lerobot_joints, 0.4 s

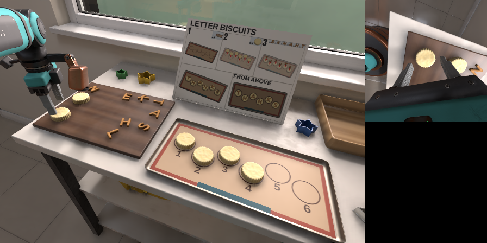R joints -36 3 100 0 77 96, 568 366 65, 0 0 -100, 87 50 0, 69. Camera 204 -164 448, 73 21 -65, 32 -95 4
{"j1.pos": -35.8, "j2.pos": 3.2, "j3.pos": 99.9, "j4.pos": -0.2, "j5.pos": 76.7, "j6.pos": 96.0, "grip.pos": 63}

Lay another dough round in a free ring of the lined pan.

{"j1.pos": -35.7, "j2.pos": 3.5, "j3.pos": 102.2, "j4.pos": -0.2, "j5.pos": 74.1, "j6.pos": 95.9, "grip.pos": 63}
